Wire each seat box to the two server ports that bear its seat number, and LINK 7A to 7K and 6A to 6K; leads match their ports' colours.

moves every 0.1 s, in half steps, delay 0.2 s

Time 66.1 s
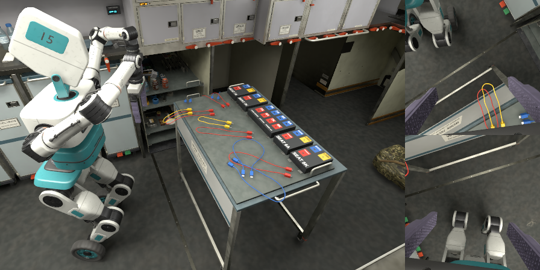C540 R428673497500600500495500400128e410618425 L412666563500600500504500600128e354618608

hold
R500496500 L500496500
R500486500e500486500 L500486500e500486500
R500472500e500470500 L500472500e500470500
R500460500e500460500 L500460500e500460500
R500452500e498458501 L500452500e499456498
R500452500e499458503 L500452500e499456498
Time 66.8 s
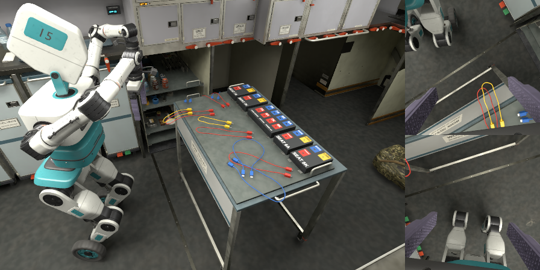C540 R428668497500600500495500400128e410615425 L412662563500600500504500600128e354615607

R500456500e498458501 L500454500e499458498
R500462500e500460500 L500460500e500462500
R500462500e500462500 L500464500e501462502
R500462500e502462499 L500464500e501462502
R500460500e500460500 L500460500e500458500
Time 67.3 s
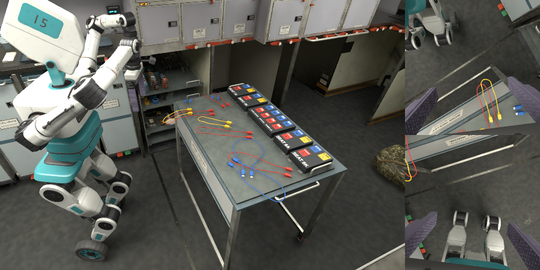C540 R428656497500600500495500400128e409603425 L412649563500600500504500600128e354603607

R500462500e500460500 L500460500e500460500
R500462500e500460500 L500460500e500460500
R500460500e500460500 L500460500e500460500
R500460500e500460500 L500460500e500460500
R500466500e502462499 L500466500e501464502
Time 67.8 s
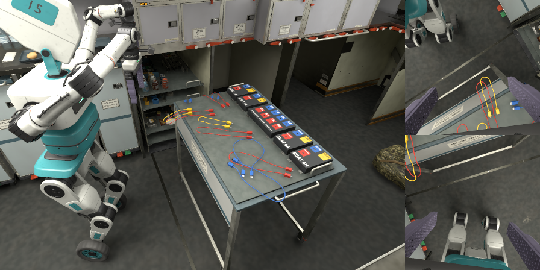C540 R428645497500600500496500400128e409592425 L412638563500600500504500600128e354592607

R500480500e504470498 L500480500e502472504
hold
hold
R500498500
hold
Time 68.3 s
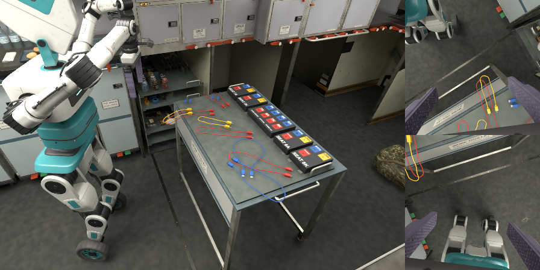C540 R428639497500600500496500400128e410583425 L412632563500600500504500600128e354584608

hold
B501500500
B507500497
B516500493
B526500488
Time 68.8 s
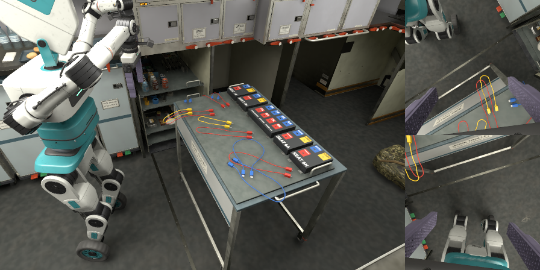C540 R428639497500600500495500400128e410584425 L412632563500600500504500600128e354584608

B535499484
B544499480
B551499477
L504500498 B557499474
B562499472
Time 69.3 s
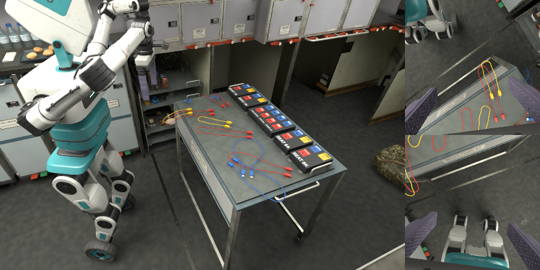C540 R447639490500600500490500401128e422584420 L435632557500600500510500599128e376584605

R501500497 B565498471
B566498470
B566498470
B565498470
B563498471
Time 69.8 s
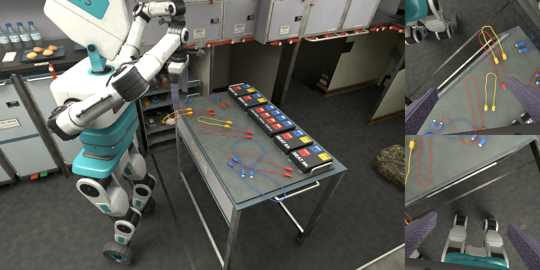C540 R482639474500600500479500402128e449584408 L478632542500600500521500598128e424584597

R500500500 B559499473
B553499476
B546499479
B539499483
B530500487
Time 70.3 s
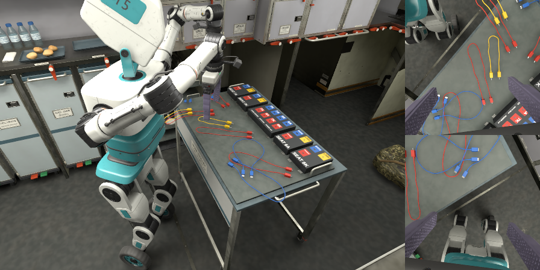C540 R513639456500600500469500405128e474584393 L516632524500600500531500595128e469584583

B520500491
B510500495
L494498502
hold
hold
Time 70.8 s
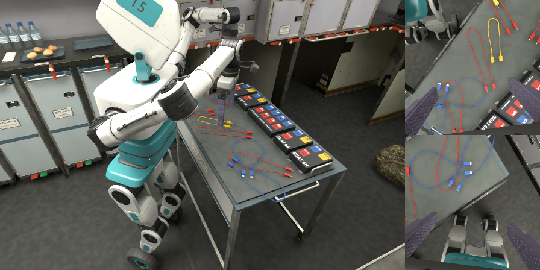C540 R524639448500600500465500406128e485584385 L529632516500600500535500594128e488584576

hold
hold
R498500490502518499500
R495500478506538498500
R495500467508554499500
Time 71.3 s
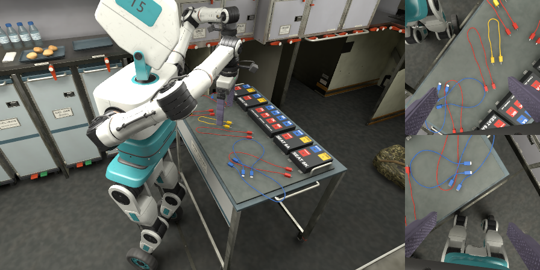C540 R524639448500600500463500407128e484584385 L529632516500600500535500594128e488584576

R495500463511566500500
R493500459511572500500e464486448
R494498457512576502500e458484449
R494498457514576503500
R494500457514576503500
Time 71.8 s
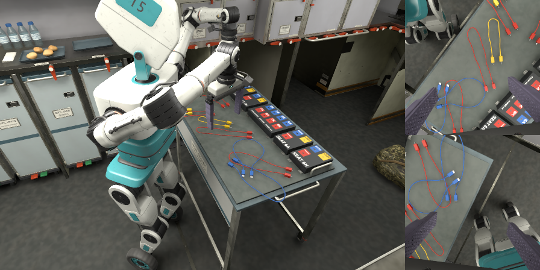C540 R522639438504600508418508443128e478581373 L529632516500600500535500594128e488584576

R492500458513576505500
R492500456514576507500
R494500457517576508500e453494462
R494500457517576510500
R494498457518576512500
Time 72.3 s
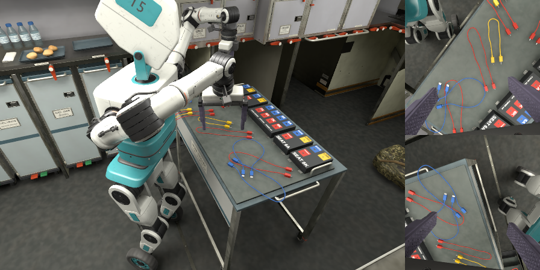C540 R521639426509598517401506514128e466580360 L529632516500600500535500594128e488584576

R492500458519576514500
R492500458517574514500e454500470
R494500457518574516500e454498474
R494500457521574517500
R494500457521572517500
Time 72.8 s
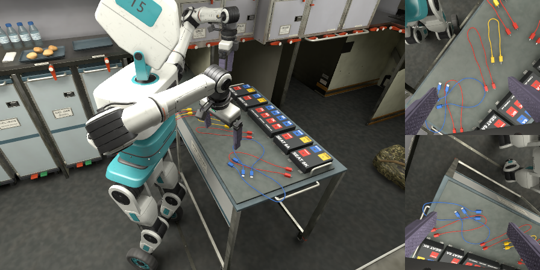C540 R519639414513595527436488576128e453580350 L529632516500600500535500594128e488584576

R495500459521572519500
R493500459522572521500
R493500459520570522500e459504485
R493500459521570524500e459504487
R493500459524570525500e463516481
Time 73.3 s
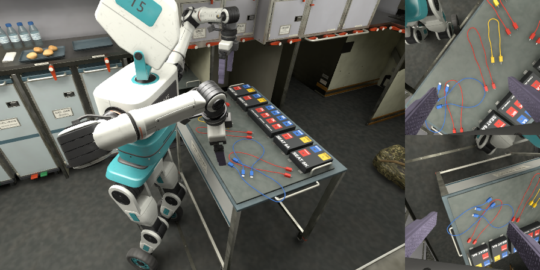C540 R517639403518592536504463593128e441583342 L529632516500600500535500594128e488584576

R494500457525570526500e470528476
R494504457525568528500e474534474
R493508459525566528500e474536476
R494512461526566530500e473536479
R494516461527566532500e475540478
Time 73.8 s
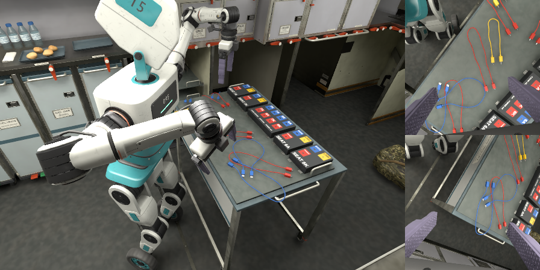C540 R516639391522587544568454558128e432588336 L529632516500600500535500594128e488584576

R494520461527566532500e476540480
R496526460528564534500e474542481
R494536461529564536500
R494546466529562536500e478544485
R495562474526552530500e481548486
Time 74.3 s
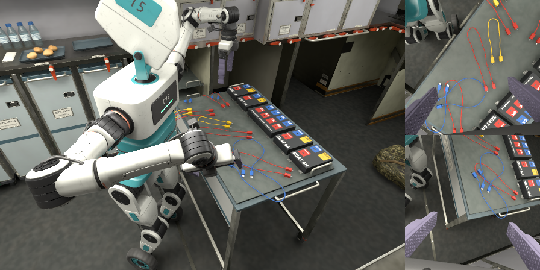C540 R514645380526582552596474493128e425599330 L529632516500600500535500594128e488584576

R498574481521540524500e486548489
R499568492511522515500e492532492
R499554498e500520496
R500530500e501512497
Re500502500
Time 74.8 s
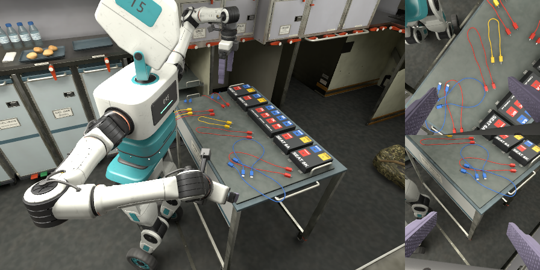C540 R513662375528578557590500456128e420611327 L529632516500600500535500594128e488584576

hold
R501498502500500500500
R500500500 L501500502500498500460
L502500510497482499460
L504500520495464498460
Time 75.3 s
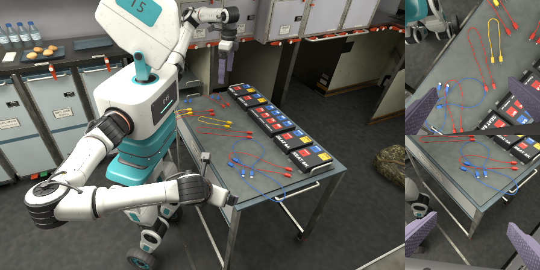C540 R513664375528578556590500456128e420612327 L529632516500600500535500594128e488584576

L506500530495446498460
L507500536493434499460
L509500540491428500460e463514520
L509500542492424501462e454502514
L508500542492422501500e459504511
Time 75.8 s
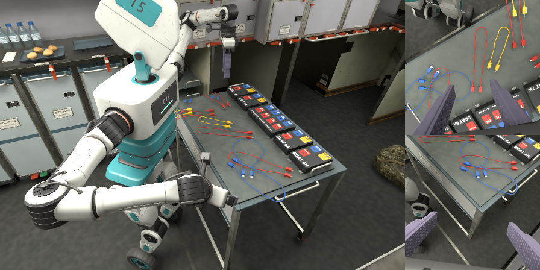C540 R513665375528578556590500456128e420612327 L530632524503600495489506599053e484589581

L510500544493422503500e465506509
L510500544493424505500e467498504
L509500542494424507500
L509498542494422507500
L509500542496422506500
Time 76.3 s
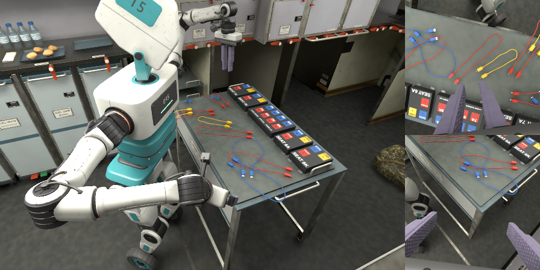C540 R513665375528578556590500456128e420612327 L533632536505599490425511565026e473591584

L509500542496424506500e464476487
L509500542494424507500e465474485
L508498542494422507500e472478486
L509500542494422507500e481486491
L509500542492424508500
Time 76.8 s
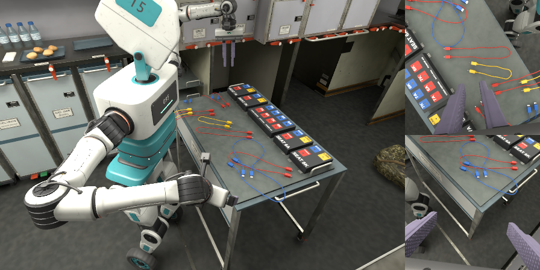C540 R513665375528578556590500456128e420612327 L535632547507599488400506496026e464586582

L509500542493424509500
L509500542493424509500
L509500542491422508500e491494495
L508500542491422508500e497512508
L509502542489424509500e497504503
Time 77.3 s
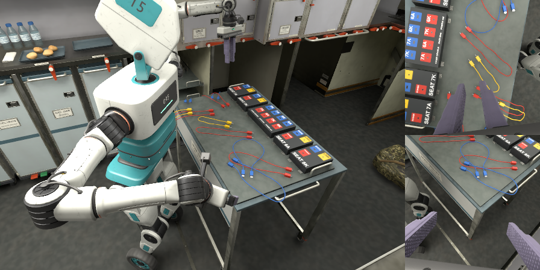C540 R513665375528578556590500456128e420612327 L538632559508599486429495429026e460581578

L509500542489424509500e497498499
L509498540487424510500e500506504
L509500540484426509500
L509502542482426510500
L509500540481426512500
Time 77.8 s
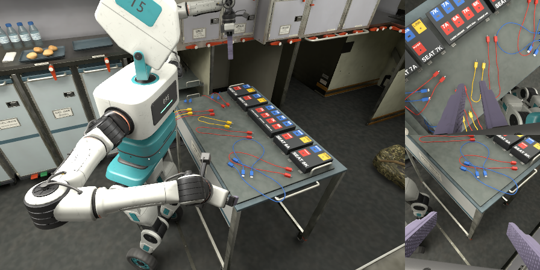C540 R513665375528578556590500456128e420612327 L540632570511597480496480402026e459582579

R500500500 L510500539480426513500
L509506540475428513500
L509512540473428514500
L508522538471430515500
L510532537468432516500
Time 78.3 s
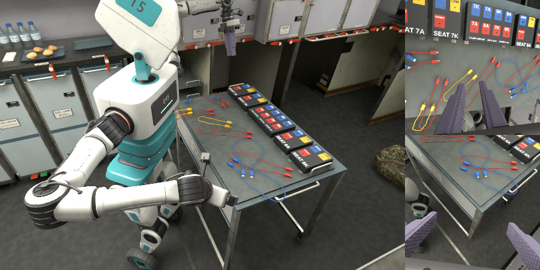C540 R513665375528578556590500456128e420612327 L542633582518593469562465430026e460581578

L510544537465434520500
L508558538463436520500
L507574536461438521500
L508586534460440524500
L507602532460446524500
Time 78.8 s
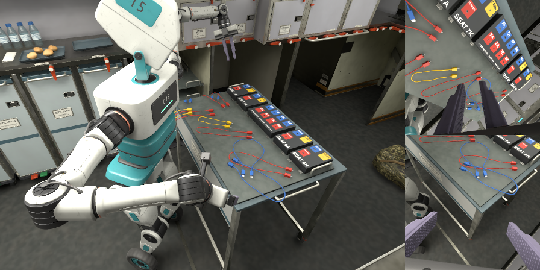C540 R513665375528578556590500456128e420612327 L545645592527584453594467495026e463586582

L507616525464454522500
L504622520469464518500e535560520
L502624514476472515500
L501624508485482511500
L501624502492490508500
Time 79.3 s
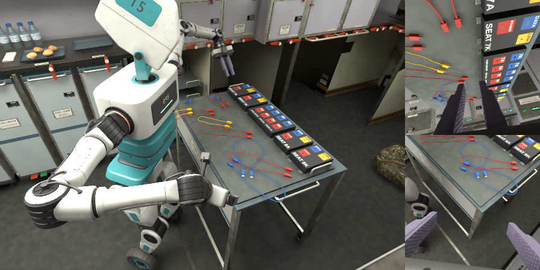C540 R513664375528578556590500456128e420612327 L546675599536570439590493544026e471602589

L498616501497496503500
L499604503
L499582503
L500558500
L498530501
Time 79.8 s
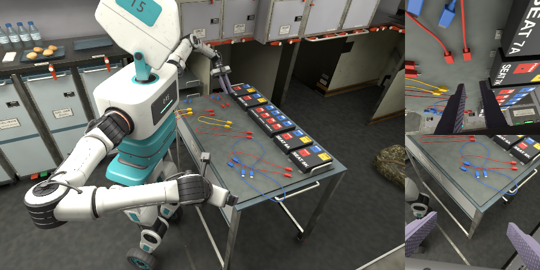C540 R513665375528578556590500456128e420612327 L546707600537568436587500550026e483620591

hold
hold
hold
hold
hold
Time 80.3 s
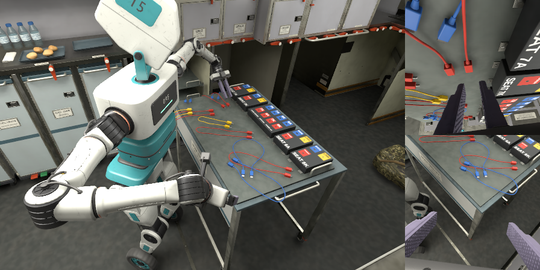C540 R513665375528578556590500456128e420612327 L546712600537568437587500550026e487624590

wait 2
L498518494500502500500
L498536490500504500500
L501542493
L501538497
L499530498
L499524498
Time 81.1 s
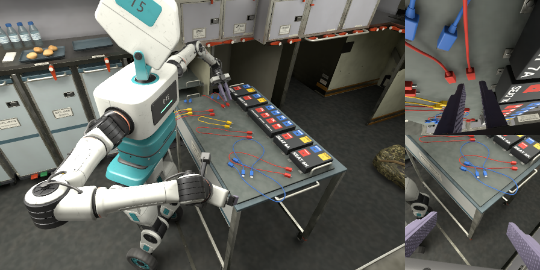C540 R513665375528578556590500456128e420612327 L546718599535568436587500549026e490629589

L500512500500500500500
hold
hold
L500500500
L500500500500500500474
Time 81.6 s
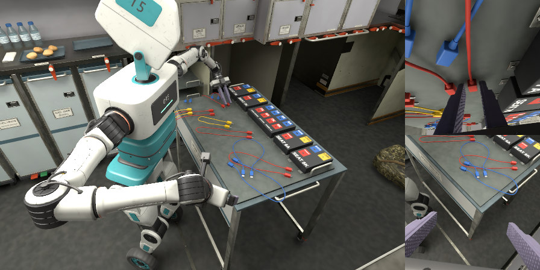C540 R513665375528578556590500456128e420612327 L546723598535568436588500548026e493633588

hold
hold
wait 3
L500496500
L500472500
L503444501
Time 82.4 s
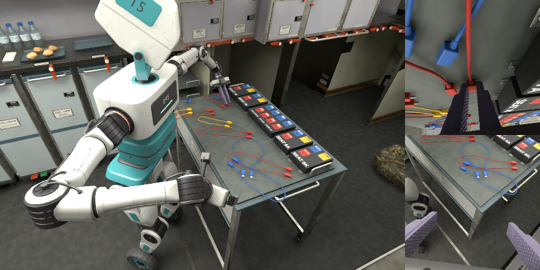C540 R513665375528578556590500456128e420612327 L546723598535568436588500548015e493633588

L502416499
L504400494500504496500
L521402478507520482500
L540420456515534469500e463466505
L552456445522544460500
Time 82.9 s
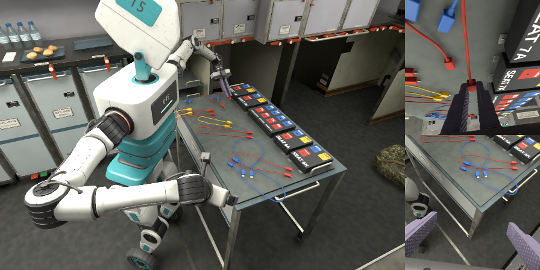C540 R513665375528578556590500456128e420612327 L546706598536568436588498548015e483620591

L559484439523548453500
L561498439525548452500
L559500439528548453500
L557500440531546451500
L556500443533544451500
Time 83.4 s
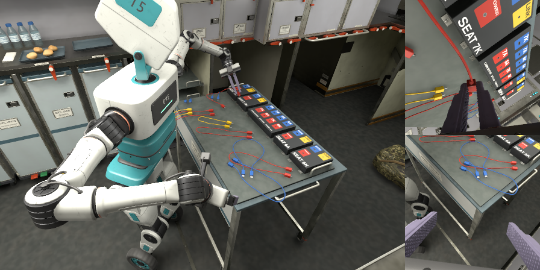C540 R513665375528578556590500456128e420612327 L561695584535568436591458505015e479616592

L555500446536542452500
L552500445536540454500
L552500445539540455500
L551500447542540456500
L550500450543540457500
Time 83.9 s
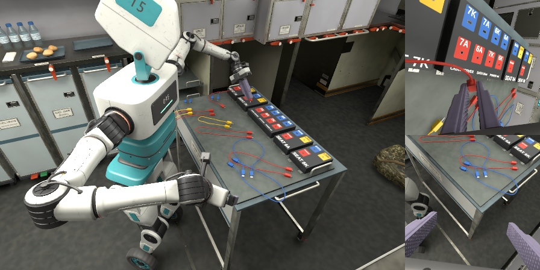C540 R513665375528578556590500456128e420612327 L576695568541572444555431453015e481618592

L550502450545540458500
L547506449546538460500
L546508451547538462500
L544512455548536464500
L541516458547534467500
